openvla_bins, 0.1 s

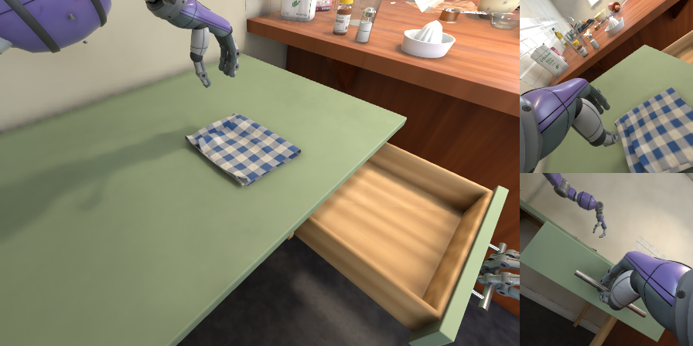R 405 188 415, -50 13 86, -50 -85 -16, 0, tips 15 40 123, 26 52 125, 4 50 124, -13 53 122. L -84 -199 474, 3 68 74, -69 54 -47, 45, tips 15 -17 124, 21 -77 125, 4 -77 125, -13 -78 122. Base. Head 6 46. Camera 1149, 0 -70 -72

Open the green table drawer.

129 129 127 128 128 128 0 128 128 128 128 128 128 128 128 128 128 128 128 128 128 128 128 128 128 121 128 128 128 128 128 128 128 128 128 128 128 128 128 128 128 128 128
